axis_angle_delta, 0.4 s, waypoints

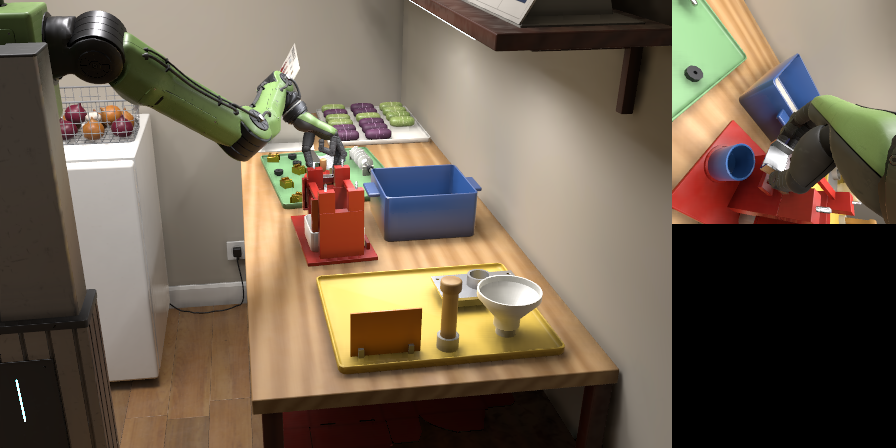R 395 -610 146, -40 -2 -92, 5 -100 0, 35, tips 14 21 124, 23 71 125, 6 71 125, -10 43 56. Base. Camera -1318 -395 763, 91 -13 -40, -14 -99 -1

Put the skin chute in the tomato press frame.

position: -0.1 0.0 -0.3; rotation: -0.49 -0.50 -0.72 0.7; gripper: 2.0; thumb: 0.2 2.1 -0.5; index: -0.1 -1.0 -0.2; middle: 0.0 -1.1 -0.4; ring: 0.0 0.0 0.0
base: 0.0 0.0 0.0
